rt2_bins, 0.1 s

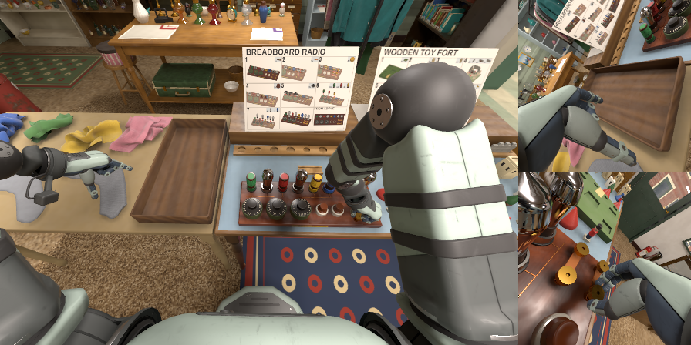R 390 -309 815, 0 0 -100, -25 -97 0, 21, tips 12 22 105, 20 56 105, 5 55 105, -9 37 47. L 402 387 975, 0 0 -100, -86 50 0, 61, tips 12 11 103, 13 -89 104, 5 -36 62, -9 -34 55. Base. Camera 126 9 1397, 59 1 -80, 2 -100 1

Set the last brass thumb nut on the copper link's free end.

0 128 127 128 128 128 162 185 128 127 128 128 129 128 128 128 128 128 128 128 128 128 128 128 128 128 61 128 128 128 128 128 128 128 128 128 128 128 128 128 128 128
